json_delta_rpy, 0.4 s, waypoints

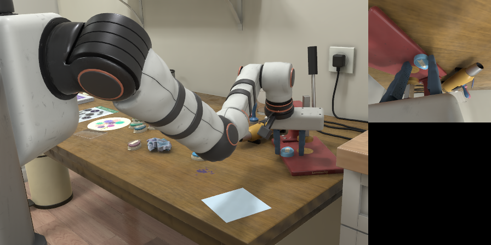R 548 -368 30, 29 -1 -96, 2 100 0, 46. Camera -418 -426 409, 91 29 -30, 29 -96 -7

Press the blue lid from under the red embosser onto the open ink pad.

{"arm": {"position": {"x": 0.4, "y": 0.1, "z": 0.1}, "rotation": {"roll": -0.1, "pitch": 0.0, "yaw": 0.1}, "grip": 0.32}}
